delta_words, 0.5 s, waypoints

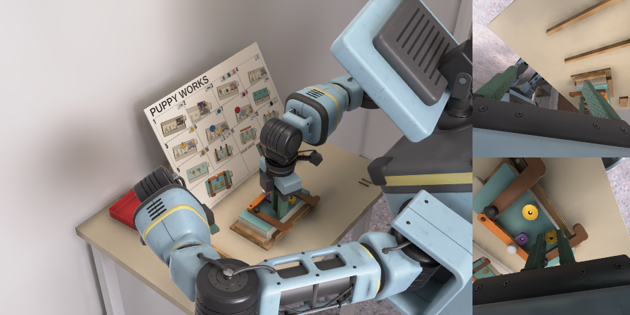R 90 1002 1053, 1 100 0, 46 0 -89, 19. L -53 954 879, 50 86 6, -14 1 99, 110. Base. Camera 1068, -1 63 78, 100 1 0

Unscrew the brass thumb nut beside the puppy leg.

R right 0 tipaway 0 open 15 L right 0 B500500500
